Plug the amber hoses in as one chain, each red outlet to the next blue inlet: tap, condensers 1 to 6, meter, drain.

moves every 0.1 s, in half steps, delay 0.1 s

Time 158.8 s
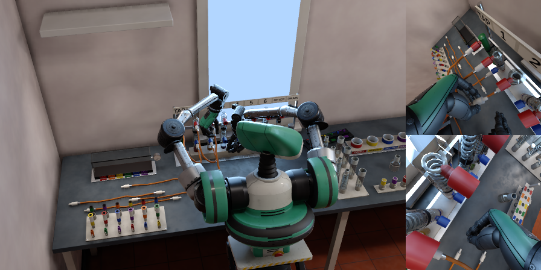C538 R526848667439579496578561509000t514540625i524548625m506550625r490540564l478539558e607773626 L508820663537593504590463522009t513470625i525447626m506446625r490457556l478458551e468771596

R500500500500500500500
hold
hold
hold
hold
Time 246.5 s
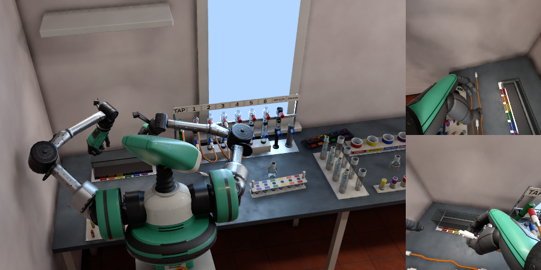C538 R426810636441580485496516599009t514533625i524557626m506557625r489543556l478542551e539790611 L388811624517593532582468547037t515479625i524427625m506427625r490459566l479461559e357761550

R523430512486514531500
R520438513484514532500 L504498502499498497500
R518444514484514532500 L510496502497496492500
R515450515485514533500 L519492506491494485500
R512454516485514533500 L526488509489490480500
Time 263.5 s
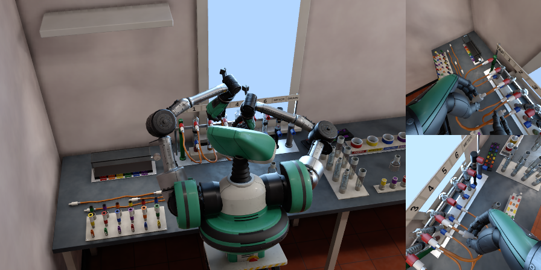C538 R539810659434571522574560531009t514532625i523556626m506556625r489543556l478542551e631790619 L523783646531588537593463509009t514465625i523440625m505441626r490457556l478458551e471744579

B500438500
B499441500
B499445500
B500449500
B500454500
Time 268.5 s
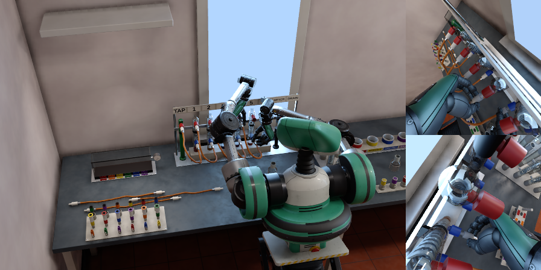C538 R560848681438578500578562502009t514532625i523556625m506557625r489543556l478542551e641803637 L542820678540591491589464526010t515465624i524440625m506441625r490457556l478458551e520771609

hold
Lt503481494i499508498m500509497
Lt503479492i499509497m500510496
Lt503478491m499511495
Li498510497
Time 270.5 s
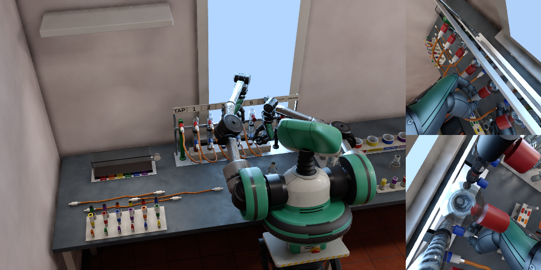C538 R559847683434575500575566500007t513537623i524559627m506559626r490542556l478541551e640803636 L542819681545588488587459527007t513460623i521437626m505439626r490457556l478458551e526776612

R490500522507502479500 L499500522498502523500
R490500522505500485500 L499498522499500517500
R492500523504500491500
hold
hold
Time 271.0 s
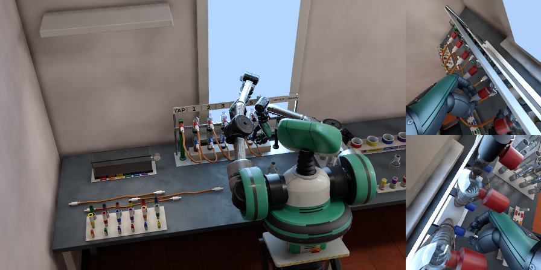C538 R558847683445583502583555501007t513538623i524559627m506560626r490542556l478541551e633800636 L542819681534593486592471527007t513460623i521437626m505438626r490457556l478458551e533778613

R495502522502502510500 L494500519505500493500
R496504520501500518500 L492500518506500485500
R499506517497500527500 L490502517507500475500
R501504513497500527500 L492502514508500473500
R496502514501500507500 L496498514503500493500
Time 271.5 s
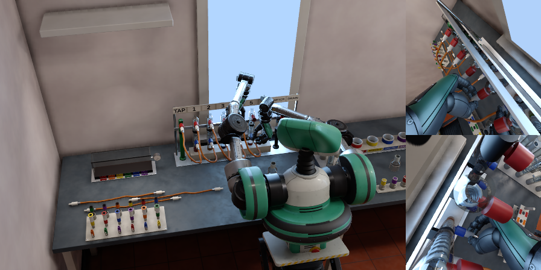C538 R559848684433574501574567500007t513538623i524559627m506560626r490542556l478541551e640803637 L541819682547588489586457526007t513460623i521437626m505438626r490457556l478458550e524776612

R492498514505500485500 L500496515499500517500
R490498513508500473500 L504496515495500531500
R492496514508500471500 L504496515497500531500
R494498513506500481500 L502496514500500520500
Rt510547469i493467483m498471482r500501500
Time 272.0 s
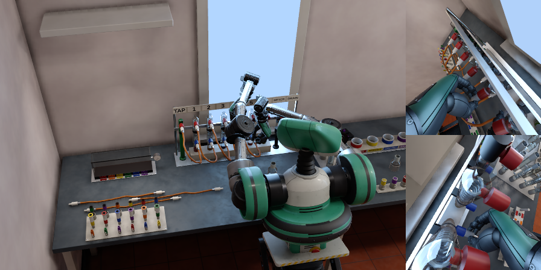C538 R558848684448585503585552502007t514539623i524560627m506560627r490542556l478541551e630799635 L542820682530594486593475527007t512460623i521437626m505438626r490457556l478458550e536779613

R496500514 L499496513
L499496513502500501500
hold
hold
R500502511500500509500t509544471i493467484m498470482 L495498507503500493500t510458472i498528487m499528484
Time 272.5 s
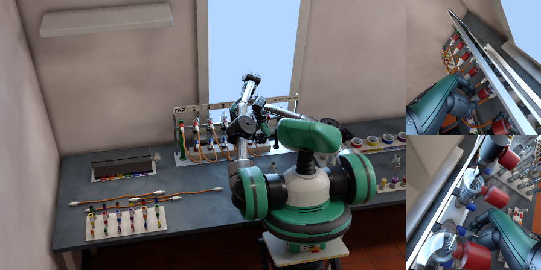C538 R558847684448585503586552502006t514539623i524560627m506561627r490543556l478541551e630799635 L542820682529595486593475527007t512460623i521437626m505438627r490457556l478458550e536779614

R502502510497500516500t507539478i494471487m499474486 L495498502505500485500t508464479i499524490m500524487
R504504506495500522500t506533483i495474489m499477488 L494500499505500483500t507469484i499520492m499521490
R505502504496500520500t506530486i495476490m499479489 L496500498504500486500t505472486i497517493m500519491
R503500503498500514500t506529487i497478491m500481490e523508503 L499498497501500492500t506472488i494516494m503518492e482486492
Rt505528488i495480492m500482491 Lt506474489i496515495m504516493
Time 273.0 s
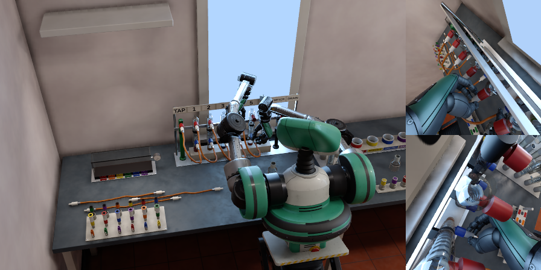C538 R559848684437577500577563500007t514536624i529557627m507559627r490543556l478541551e639802637 L541820681540591488590465526008t514462624i525439626m506439626r490457556l478458550e525774611

Rt504527489i492483493m499483492 Lt504475490i497515495
Rt504526490m498484492 Lt503476490i497515495m499516493
Rt504525490i496482493 Lt503477490i497514495m498515493
R499500502t504524490 Lm498514494
R500500500i494483494 L503498499t503477491i498513496
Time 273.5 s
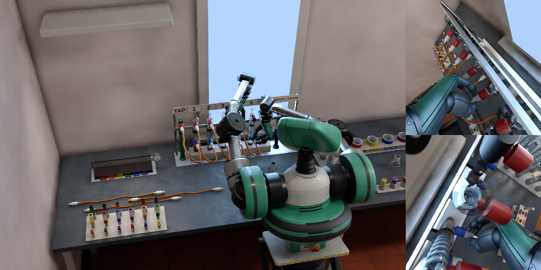C538 R559847684436577501577564500008t514536624i527558627m506559627r490543556l478541551e639802636 L541819681540591488590464526009t514463624i524439626m506440626r490457556l478458550e526774611

R501500498500500500500
Rt504524491i495484494m499485493 Lt503478491
L503500499
R501498498500500500500
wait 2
Rt504521492i495487495m500488494r500500501l500500501 Lt501489496i498507498m500507497
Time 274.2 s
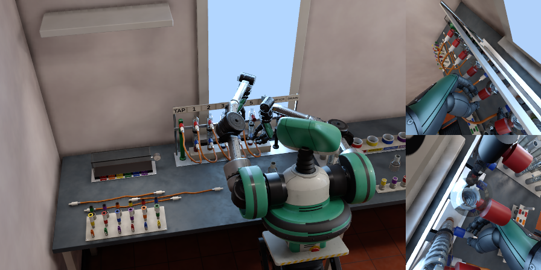C538 R559847684436577501577564499008t514535625i526557627m506559627r490543556l478541551e640802636 L541819681540591488590464526009t514463624i525438626m506439626r490457556l478458550e525774611

Rt502509496i498497497m500497496r500499502l501499503 Lt500499500i500500501m500501500
Rt502495499i499508499m500507498r500499505l501498507 Lt500501500i500499500m500499500
R501500498t501490500i499511499m500510499r500498505l501499504 Lt500501500i500499500m500499500
Rt501489500i498511499m500510499 Lt500502499i500498499m500498499
Rt500493501i499506500m500505500r500500502l500500502 L503498499t500503499i500498499m500498499
Rt500498500i499501500m500501500r500500502 Lt500509500i499493499m500493499r500501504l501501503
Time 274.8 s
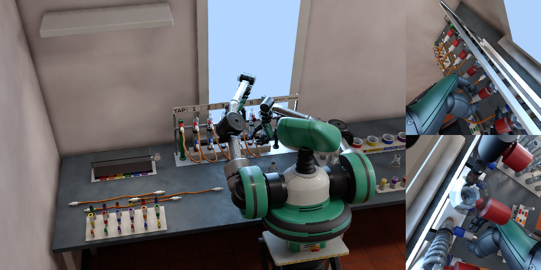C538 R559848684436577501577564499030t515525624i524570625m506570625r490541562l478540557e640802636 L542819681540591488590464526016t514466624i525435626m506435626r490457556l478458550e526774611

Rr500500502
Rm500499500r500500502l500500502 Li499497499m500497499r500503504l501502506
Rr500500502 Lt501502500i499502500m500501500r500501505l500501503
R500498500l501500501 Lm500502500
Rr500499501 Li500502500r500500504l500500502
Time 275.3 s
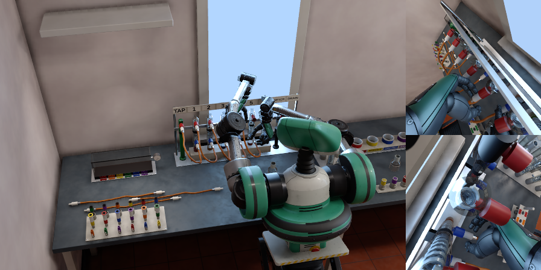C538 R559848684436577501577564499029t515525624i524569625m506569625r490541565l478540559e640802636 L542819681540591488590464526027t515473624i524431626m506432625r490460563l478460556e526774611

R501496498r500499501 L498498499
R503494497 L497494497i500501500r500500502
R507492494 L497486492l501500502
R513488490 L495478487
R518480484 L489470480
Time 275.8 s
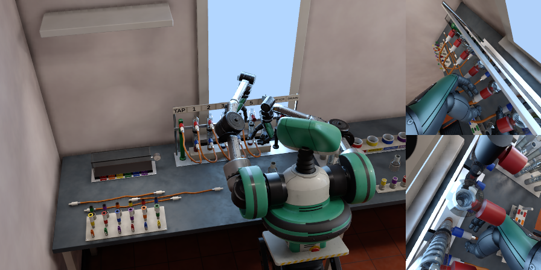C538 R561846683436577501577564499029t515525624i524569625m506569625r490540566l479540560e642802637 L541817680540591488590464526026t515474624i524433625m506432625r490460566l479461559e524772610

R525474478 L483464473502502501500
R535470474 L472464464504508502500
R547468473502502496500 L459470454507514505500
R562468473503504493500 L446480443508522506500
R577470475504506491500 L435490439512530507500e407468424
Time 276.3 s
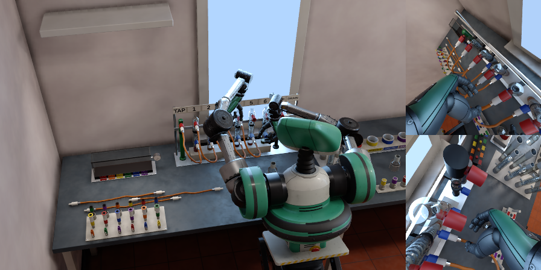C538 R571839676438578503578562499029t515525624i524569625m506569625r490540566l479540560e654799636 L532809670536593489593466516026t515474624i524433625m506432625r490460566l479461559e508763600

R588470480505510489500 L430496436514534508500e410474417
R596472481506512487500e575466483 L431498434514534508500
R601472483506512485500e576458477 L433496438514534508500
R604474482507512484500e575452470 L433498438514534508500
R604474482508512482500e570452465 L435498439513534510500
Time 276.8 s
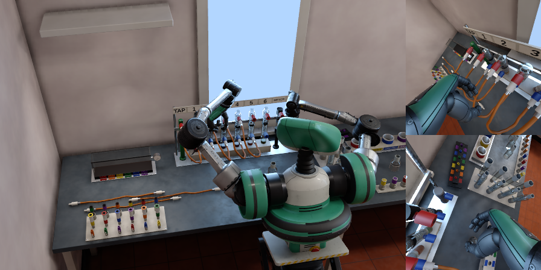C538 R597832671448584514585553495029t515525624i524569625m506569625r490540566l479540560e674792631 L513809654526596493595473482026t515474624i524433625m506432625r490460566l479461559e485761577

R604472482508514482500e568454460 L436498441513534510500
R604474482508514482500e565462457 L436500441512534507500e433562414
R606474483508514482500e563466451 L433498438512532507500e437580411
R606474483507514484500e561470446 L432498437512528507500e448586414
R605474481507512484500e559484445 L436498441510524507500e464578418
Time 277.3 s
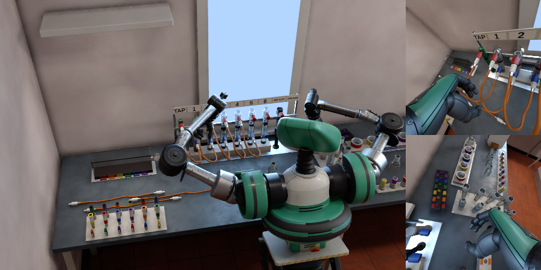C538 R624826667464589526591541487029t515525624i524569625m506569625r490540566l479540560e692782618 L495809638517598500587485453026t515474624i524433625m506432625r490460566l479461559e468777554

R599474483506510487500e556498448 L447498452507518505500e478566436
R589480487505508489500 L463500466505512504500e488550458
R569484491503506493500 L479500482e494530478
R548488495502504495500 L492498494
R528494497 L498500499
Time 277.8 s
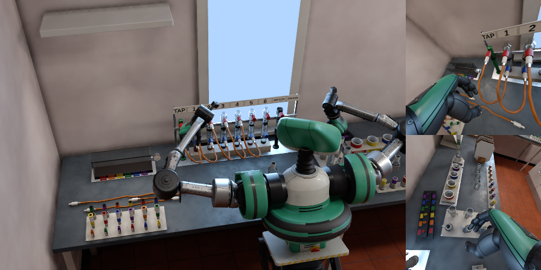C538 R645821663473591533593534483029t515525624i524569625m506569625r490540566l479540560e703784607 L486809630514599502582490444026t515474624i524433625m506432625r490460566l479461559e465788543

hold
hold
hold
R501500498
B500501500
B498505500
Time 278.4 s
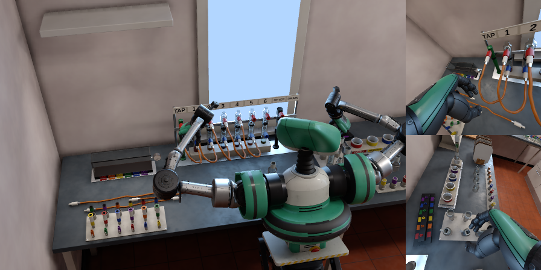C538 R647821663473591533593533483029t515525624i524569625m506569625r490540566l479540560e703784606 L486809631514599502582489444026t515474624i524433625m506432625r490460566l479461559e465788543

B494513500
B489523500
B486532499
B483538499
B481543499
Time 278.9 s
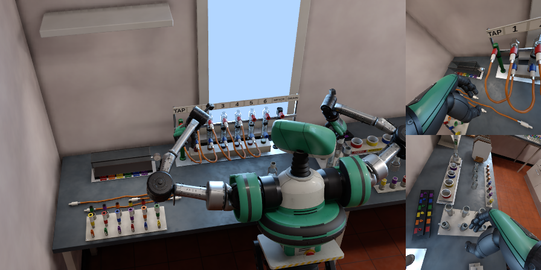C538 R638821657473591533593534483029t515525624i524569625m506569625r490540566l479540560e692784598 L477808624514599502582490444026t515474624i524433625m506432625r490460566l479461559e453788536

B479545499
B479546499
B480544500
B482541500
B484535499
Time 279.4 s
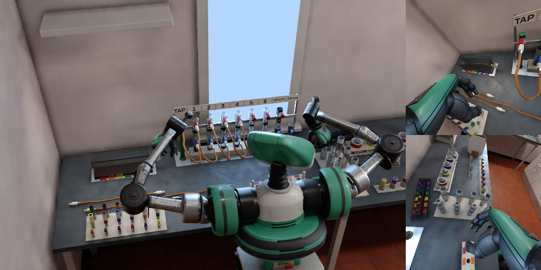C538 R616820641473591533593533483029t515525624i524569625m506569625r490540566l479540560e671784583 L456809609514599502582489444026t515474624i524433625m506432625r490460566l479461559e432788521

B488527499
B492518500
hold
hold
R505502504
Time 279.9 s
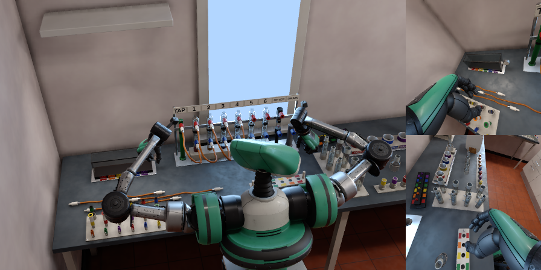C538 R607820635474591533593533483029t515525624i524569625m506569625r490540566l479540560e664784578 L446809603515599502582489444026t515474624i524433625m506432625r490460566l479461559e425788516

hold
hold
hold
hold
hold
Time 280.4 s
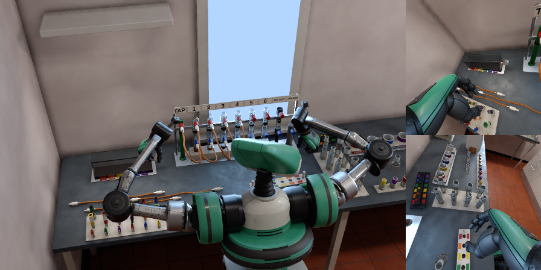C538 R607820635474591533593533483029t515525624i524569625m506569625r490540566l479540560e664784578 L447809603514599502582489444026t515474624i524433625m506432625r490460566l479461559e425788516

L500506511500502500500
L497516523500506500500
L490532542501512503500
L489544559501518503500
L487556573500522504500
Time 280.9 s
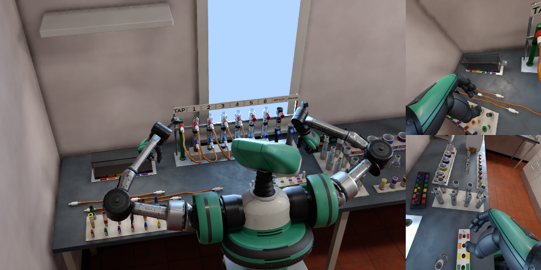C538 R607821635473591533593533483029t515525624i524569625m506569625r490540566l479540560e664784578 L446813610513599501579490439026t515474624i524433625m506432625r490460566l479461559e425787520

L485562579502524505500
L487568569502526505500
L490572552502530505500
L495578531504534506500
L499582513504536506500e496522485
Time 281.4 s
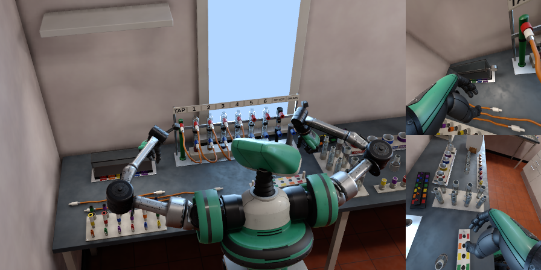C538 R607821636473591533593533483029t515525624i524569625m506569625r490540566l479540560e664784578 L442830627509600499562494422026t515474624i524433625m506432625r490460566l479461559e426788527

L502586501504538506500e494522480
L502586495504538506500e494524478
L504588486502536505500
L504590480502534505500
L507584475503530503500
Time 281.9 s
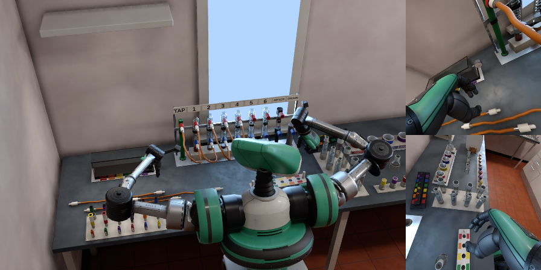C538 R607821635473591533593533483029t515525624i524569625m506569625r490540566l479540560e664784578 L443853626502600499534498406026t515474624i524433625m506432625r490460566l479461559e425795522

L508574471501524503500
L505554474501514503500
L504534482502508501500
L501516492
L502504496500502500500
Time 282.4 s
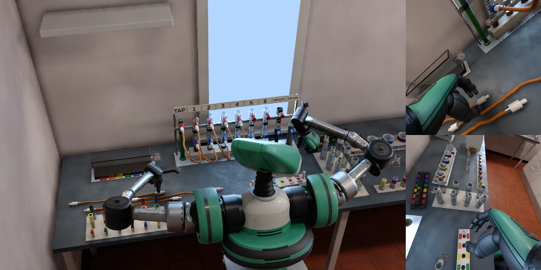C538 R607821635473591533593533483029t515525624i524569625m506569625r490540566l479540560e664784578 L444868621500600500519500402026t515474624i524433625m506432625r490460566l479461559e424798518

hold
L500498500
hold
hold
L499504502t500499500i500501500m500501500
L498510505t500494499i500504499m500503499r500500499l500500499
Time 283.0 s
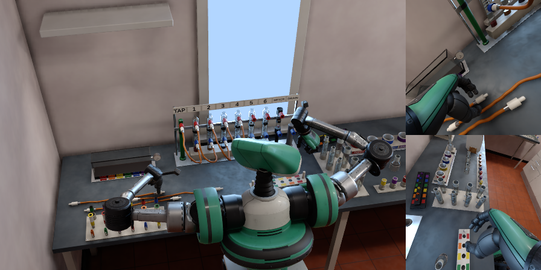C538 R607821635473591533593533483029t515525624i524569625m506569625r490540566l479540560e664784578 L444869620500600500518500402026t515473624i524433625m506432625r490460566l479461559e424798518

L494518508500498500500t500499500i500502500m500502500r500501500l500501500
L494522508t500496499i500502499m500502499r500501500l500501500
L497524507500498500500t501489497i499505499m500506498r500500498l500500498
L498522505t500498500i500501500m500501500r500499500l500499500e501512507
L499518502t500494498i499503499m500503499r500499499l500499499e500510504
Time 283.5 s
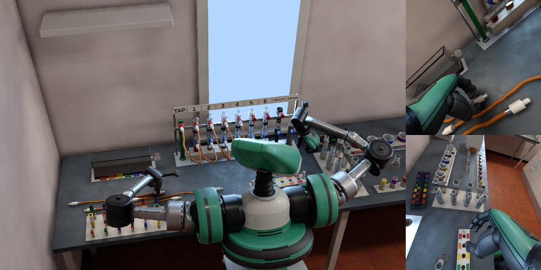C538 R607821635473591533593533483029t515525624i524569625m506569625r490540566l479540560e664784578 L443874623500600500519500402011t516464622i523438624m506438624r490460565l479461558e424799521

L498514499t499508502i500497501m500497501r500500501l500500502
L499508502t499508502r500500501
L498510499t499508502i501497501
Lt500504501
Lt500504501i501496501
hold
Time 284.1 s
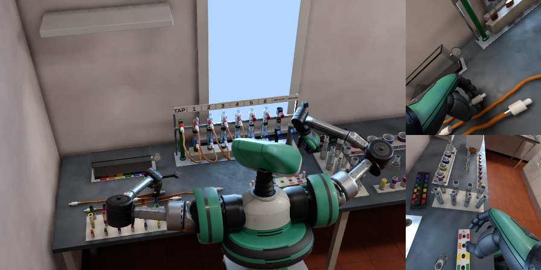C538 R607821635473591533593533483029t515525624i524569625m506569625r490540566l479540560e664783578 L442876623500600500519501402019t515470624i524437625m506435625r490460566l478461560e424799522

Li501496501
Rt500497500i500503500m500503500 Lt500500501i500500501m500502501
Rt500496500i500504500m500504500 Lt500497501i500503501m500504501
Lt500496500i500504500m500505500
Lt500494500i500506500m500506500
Lt500493500i500506500m500506500
Lt500497499i500501499m500501499
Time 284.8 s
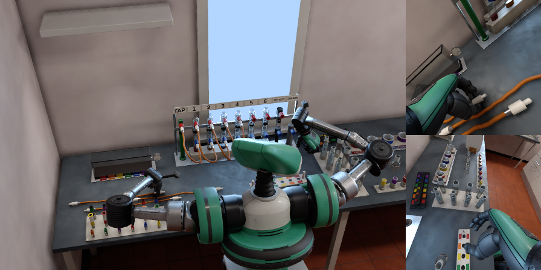C538 R608821635473591533593533483037t515521624i524573625m506573625r490540566l479540560e664784578 L442875623500600501519501402013t515469626i524441626m506441626r490460566l478461560e424799522

Lt501489496i499504498m500503497r500500499l501500499
Lt502481493i498508497m500507496r500500497l501500497
Lt502476491i498510496m500509495
R494498499497502503500 Lt502478492r500500497l501500497
R486496498495504507500 L499508497i498510496m499510496r500500497l501500497
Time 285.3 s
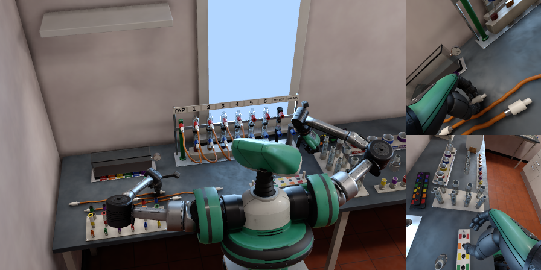C538 R607820635473591532592534482037t515521624i524573625m506573625r490540566l479540560e664783578 L442876623500600500519500402010t515467624i524442625m507441624r490460563l479461557e424800522

R473496492490508513500 L499504497r500500497
R463494490484512517500 L498498499r500500497l500500498
R455494487480516522500 L500488500499498497500
R450492485478518525500 L499478502500498496500t502481494i499509497m500508497r500499497l500500498
R449492482478518525500 L499466502500498496500t502485495i499507498m500506497l500499498
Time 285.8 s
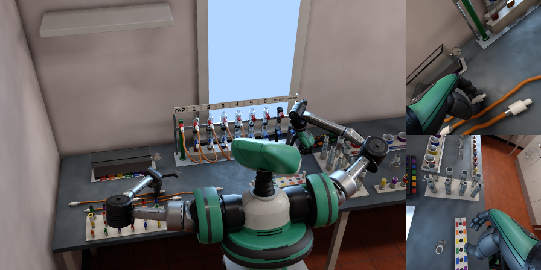C538 R597819632461589523583545466037t515521624i524573625m506573625r490540566l479540560e660782582 L442874623501600500520499402010t515467624i524441625m506441625r491460559l479461553e424799521

R451492483478518525500 L499456502501498494500
R451494483477518527500 L498448504501498492500m500507497r499499499l500499499
R451494483477518527500 L497442503500496489500l500499499
R453492483477518527500 L496434505499496488500
R453494482477518527500 L495426507499496487500r500499499l500499499
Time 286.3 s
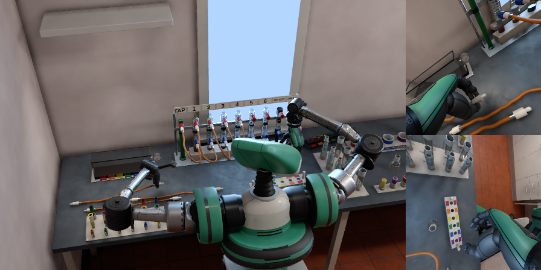C538 R583817627444582513563553443037t515521624i524573625m506573625r490540566l479540560e657782586 L442860624509600500523498403011t515467624i524441625m507441625r490458557l478459551e424798518

R454496484477518527500e497504501 L494418508501494483500
R454496484477518527500 L494412508500492480500
R456494485477518527500 L493406510499492478500
R457494483477518527500 L494400513500492476500e500480511
R458498481477518527500 L492400514499490473500e501476513
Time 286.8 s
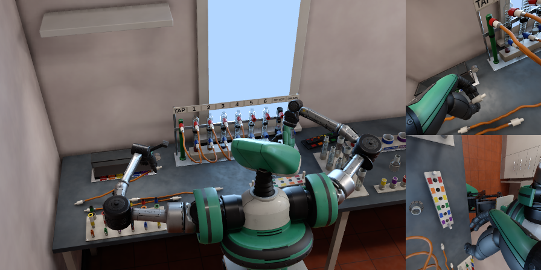C538 R570815623427568508539551424037t515521624i524573625m506573625r490540566l479540560e657785587 L441836626528596501528493404011t515467624i524441625m507441625r490458556l478458551e424796518

R456496481477518527500 L491400516500490471500e502476521
R455496482477518527500 L491408516500490471500e506480522
R454496484477518527500 L488412517500488470500e505480524
R455496482477518527500 L487416519499488467500e506480522
R456496481477518527500 L489420519499488467500e506478527
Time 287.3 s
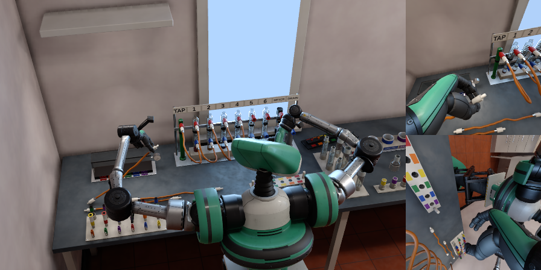C538 R558813619414551509514540410037t515521624i524573625m506573625r490540566l479540560e658789586 L439811630553585505534484407011t515467624i524441625m507441625r490458556l478458551e425790523

R456496481477518527500 L488426521499488467500
R455496482477518527500 L486430522500486465500
R453498482477518527500 L486442522500486465500
R448496479479518528500 L487446525500486465500
R441494476479518528500 L487452525500486465500
